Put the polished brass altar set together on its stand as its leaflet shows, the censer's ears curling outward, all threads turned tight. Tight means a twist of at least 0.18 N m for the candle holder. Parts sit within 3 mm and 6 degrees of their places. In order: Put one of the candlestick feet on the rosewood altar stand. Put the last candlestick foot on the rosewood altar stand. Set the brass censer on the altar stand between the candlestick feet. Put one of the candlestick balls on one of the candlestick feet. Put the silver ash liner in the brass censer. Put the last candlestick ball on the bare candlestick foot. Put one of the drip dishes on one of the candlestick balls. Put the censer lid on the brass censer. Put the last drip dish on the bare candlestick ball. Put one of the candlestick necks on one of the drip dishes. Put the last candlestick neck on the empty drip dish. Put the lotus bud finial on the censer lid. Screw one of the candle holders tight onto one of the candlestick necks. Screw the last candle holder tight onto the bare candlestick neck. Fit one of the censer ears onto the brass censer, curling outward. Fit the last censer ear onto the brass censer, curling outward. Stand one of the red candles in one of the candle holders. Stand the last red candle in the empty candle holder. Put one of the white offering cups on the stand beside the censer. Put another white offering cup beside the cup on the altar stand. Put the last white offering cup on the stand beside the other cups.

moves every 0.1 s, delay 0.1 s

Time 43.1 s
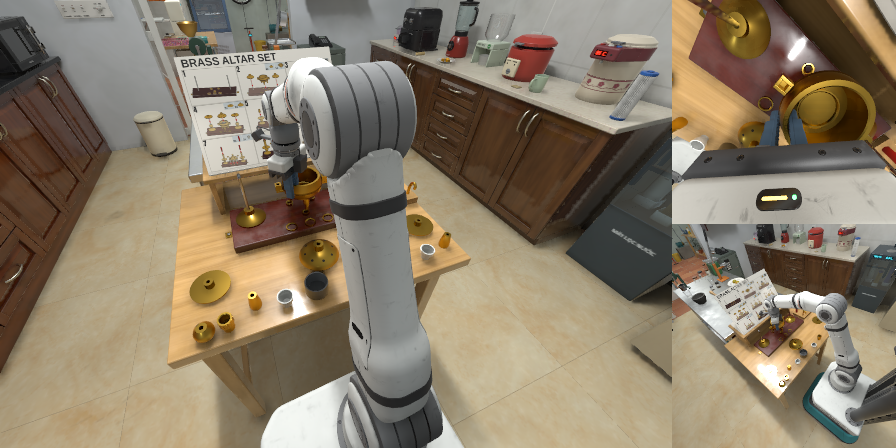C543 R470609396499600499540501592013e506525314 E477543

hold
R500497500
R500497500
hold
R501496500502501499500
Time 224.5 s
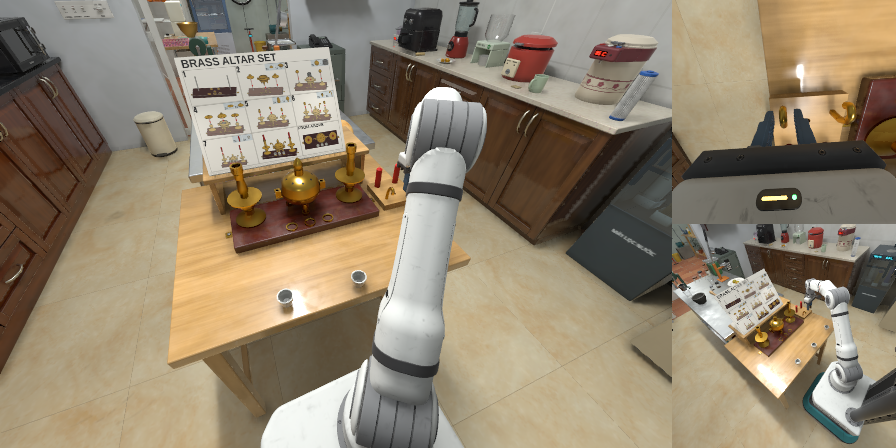C543 R562624426499600501407500462028e540541339 E477543

hold
hold
hold
hold
hold
R500491500
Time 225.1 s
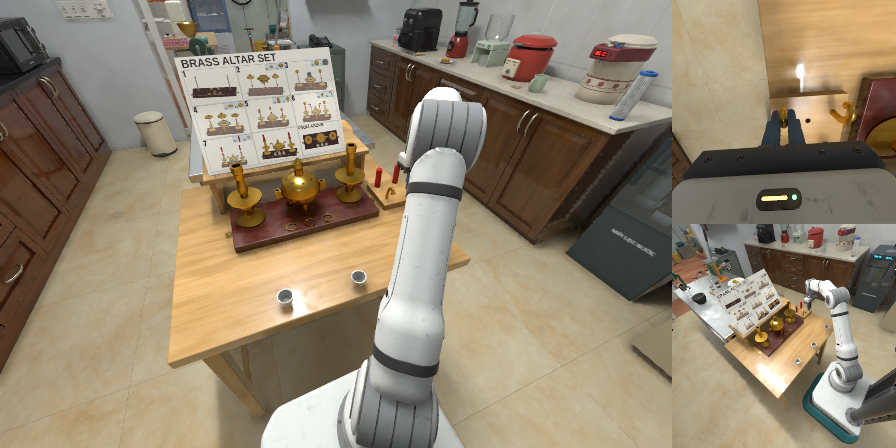C543 R562624426499600501407500462009e540541339 E477543

R500481500500499500500
R498471498501495499500
R494466494500489500500
R485464484500481501500
R475467474500475501500
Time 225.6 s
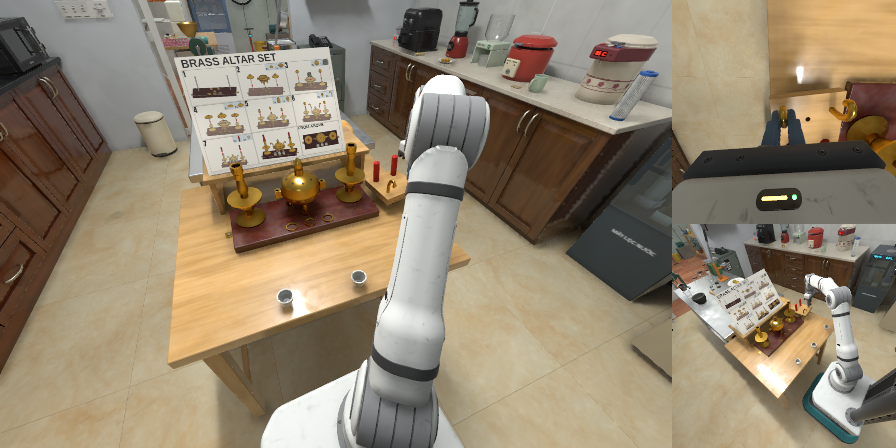C543 R559610423500600500415500447009e537536333 E477543

R467474465500473500500
R464483464499473500500
R459487467499472500500
R454488474499471500500
R449488485499471501500
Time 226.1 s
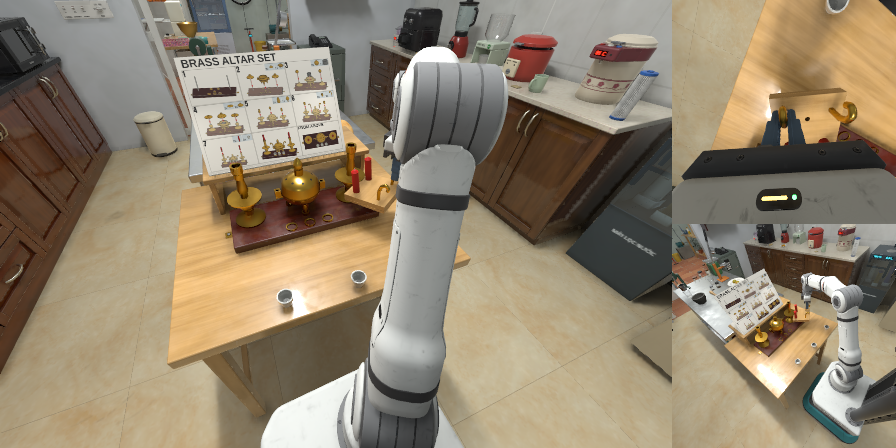C543 R541601407502600500448501415010e530526318 E477543

R446489496499471502500
R447490507500472501500
R447488514500473501500
R449490519500475501500
R451493522500476501500
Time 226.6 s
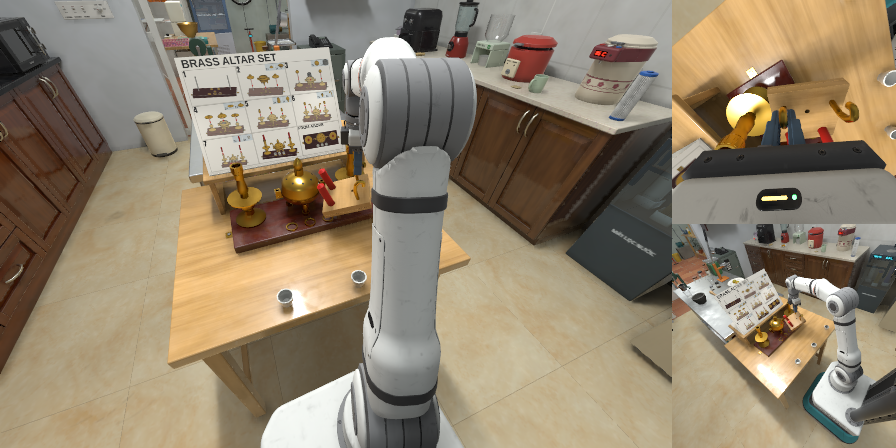C543 R513596408503600499498499400009e521524315 E477543

R452496524502476501500
R456501523503477502500
R470509517503483502500
R480513514504490503500
R485514511504495503500
